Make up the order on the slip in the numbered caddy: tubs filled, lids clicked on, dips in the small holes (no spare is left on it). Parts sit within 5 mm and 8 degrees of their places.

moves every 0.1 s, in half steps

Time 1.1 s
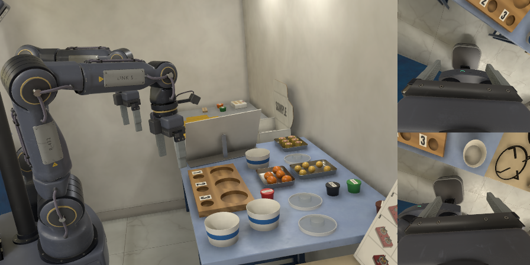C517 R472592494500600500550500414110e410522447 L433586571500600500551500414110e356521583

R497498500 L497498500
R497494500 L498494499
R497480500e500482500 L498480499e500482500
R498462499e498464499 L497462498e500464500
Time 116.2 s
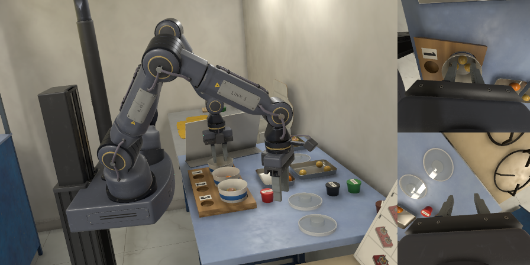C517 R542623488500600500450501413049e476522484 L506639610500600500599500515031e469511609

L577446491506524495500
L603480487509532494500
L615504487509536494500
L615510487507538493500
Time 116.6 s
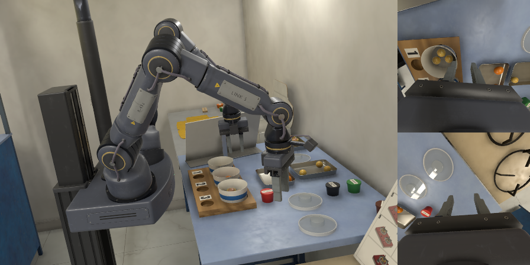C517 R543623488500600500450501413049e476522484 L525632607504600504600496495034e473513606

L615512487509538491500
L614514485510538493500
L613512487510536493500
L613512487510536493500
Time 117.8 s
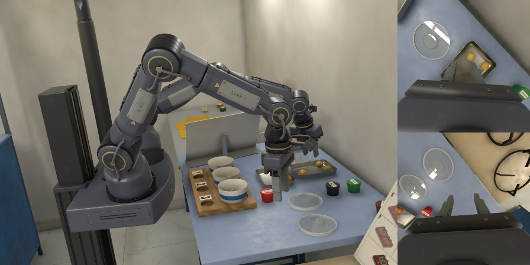C517 R543623488501600500450501413049e476522484 L595641599521596519568500427034e509558599

L538500495504512498500
hold
hold
hold
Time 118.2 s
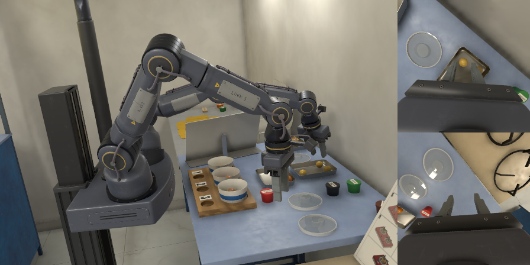C517 R543623488500600500450501413049e476522484 L600641598522595520564501423034e511565599

hold
hold
L498524503500500497500
L498548503501500496500
L496558502
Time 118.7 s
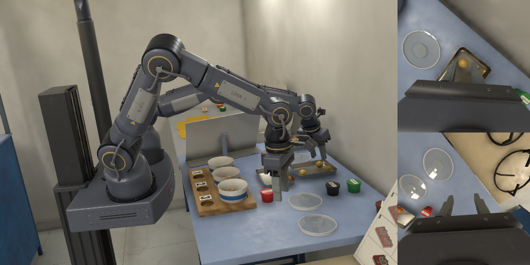C517 R543623488500600500450501413049e476522484 L600646599524595520564500423034e512567599

L497546500
L496528502
hold
hold
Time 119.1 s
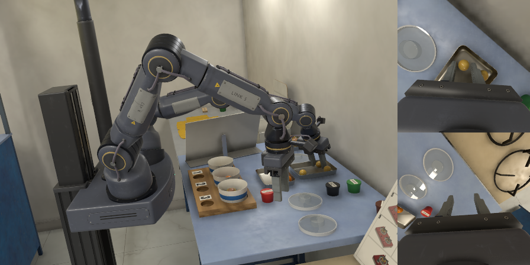C517 R543623488500600500450501413049e476522484 L600653599524595520564500423034e512570599

L499496502500500500488
hold
hold
hold
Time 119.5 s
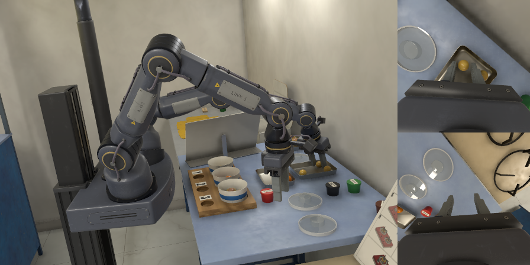C517 R543623488500600500450501413049e476522484 L600652599524595520564500423034e512570599

hold
hold
hold
hold
L483466503497496500500
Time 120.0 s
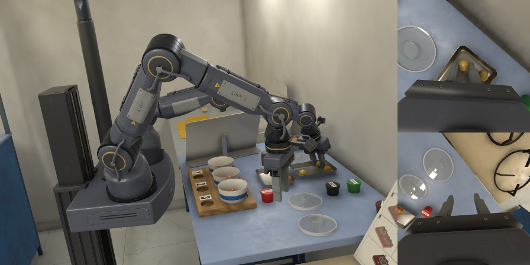C517 R543623488500600500450501413049e476522484 L600652599524595520564500423024e512570599

L467436506494490501500
L435426508492480501500
L404446510488472503500
L385464513486466502500
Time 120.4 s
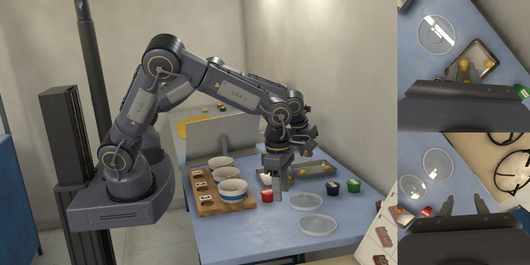C517 R543623488500600500450501413049e476522484 L586639600520596517575496434024e506550599

L378476516486464502500
L378486516485464504500
L376488515487462505500
L375490516487462505500
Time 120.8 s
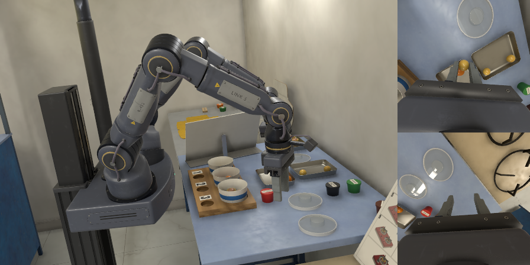C517 R543623488500600500450501413049e476522484 L561636603515598512590492456024e493531600

L376490515488462506500
L376490515488462506500
L379490514490462507500
L379488514490462507500
